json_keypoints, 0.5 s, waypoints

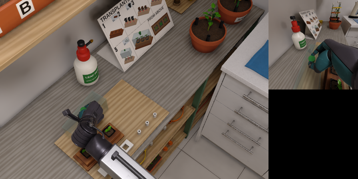R 899 -195 154, 64 -7 -77, -11 -99 0, 4, tips 13 29 121, 17 64 122, 7 34 82, -8 30 74, -17 31 65. Base. Camera 392 208 1240, 30 -46 -84, -83 -55 0
{"arm": {"points": [822.5, -186.3, 245.8, 900.4, -183.1, 153.8, 897.6, -207.0, 153.8], "thumb": [13.3, 29.5, 120.9], "index": [17.0, 63.6, 122.4], "middle": [6.6, 33.6, 81.6], "ring": [-8.4, 29.8, 74.4], "little": [-16.5, 30.5, 65.1]}, "base": [0.0, 0.0, 0.000]}

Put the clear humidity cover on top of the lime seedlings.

{"arm": {"points": [754.1, -150.9, 321.1, 831.6, -154.1, 229.1, 828.2, -173.8, 229.1], "thumb": [19.6, 57.3, 108.2], "index": [21.0, 33.3, 110.3], "middle": [6.6, 31.6, 73.9], "ring": [-8.2, 27.9, 67.2], "little": [-15.4, 29.7, 60.2]}, "base": [-0.1, 0.2, 0.000]}
